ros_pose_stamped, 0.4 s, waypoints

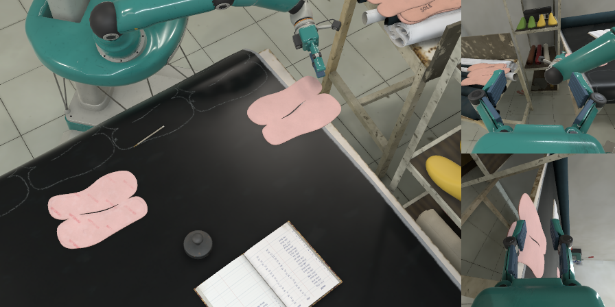R 689 -147 806, 48 -85 -23, -6 -29 96, 39. L 489 184 989, 76 -65 -7, -65 -74 -17, 96. Camera 679 -1380 2357, -10 49 -86, 98 22 1
right_pose: {position: {x: 0.6888, y: -0.1467, z: 0.8062}, orientation: {x: 0.773, y: 0.123, z: 0.216, w: 0.583}}
right_gripper: {position: 0.0386}
left_pose: {position: {x: 0.4892, y: 0.1845, z: 0.9894}, orientation: {x: 0.662, y: -0.312, z: 0.658, w: 0.180}}
left_gripper: {position: 0.0960}

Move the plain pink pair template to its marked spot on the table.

right_pose: {position: {x: 0.7032, y: -0.1320, z: 0.7691}, orientation: {x: 0.692, y: 0.191, z: 0.200, w: 0.667}}
left_pose: {position: {x: 0.4892, y: 0.1844, z: 0.9894}, orientation: {x: 0.661, y: -0.312, z: 0.658, w: 0.181}}
